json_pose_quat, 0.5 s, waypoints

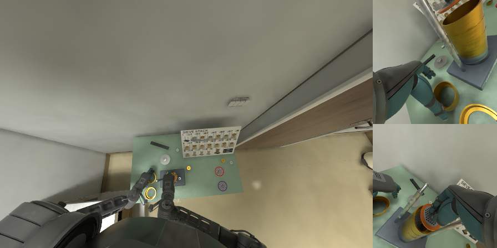R 147 106 993, 9 -4 -100, 94 33 7, 2, tips 14 38 124, 24 52 125, 6 59 125, -10 43 56. L 107 267 856, 1 7 -100, -100 10 0, 95, tips 15 8 124, 24 -102 126, 6 -102 125, -10 -40 66. Base. Head 14 69. Camera 214 14 1847, 35 9 -93, 25 -97 0
{"right": {"position": [0.147, 0.106, 0.993], "rotation": [0.048, 0.578, 0.814, 0.012], "gripper": 0.002, "thumb": [0.014, 0.038, 0.124], "index": [0.024, 0.052, 0.125], "middle": [0.006, 0.059, 0.125], "ring": [-0.010, 0.043, 0.056]}, "left": {"position": [0.107, 0.267, 0.856], "rotation": [0.027, -0.671, 0.741, 0.021], "gripper": 0.095, "thumb": [0.015, 0.008, 0.124], "index": [0.024, -0.102, 0.126], "middle": [0.006, -0.102, 0.125], "ring": [-0.010, -0.040, 0.066]}, "base": [0.000, 0.000, 0.000], "head": [0.248, 1.200]}

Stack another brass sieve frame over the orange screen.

{"right": {"position": [0.146, 0.111, 0.968], "rotation": [0.052, 0.581, 0.812, 0.018], "gripper": 0.000, "thumb": [0.017, 0.055, 0.117], "index": [0.022, 0.046, 0.123], "middle": [0.005, 0.050, 0.120]}, "left": {"position": [0.107, 0.267, 0.822], "gripper": 0.089, "thumb": [0.015, 0.003, 0.124], "index": [0.024, -0.098, 0.126], "middle": [0.006, -0.095, 0.125]}}
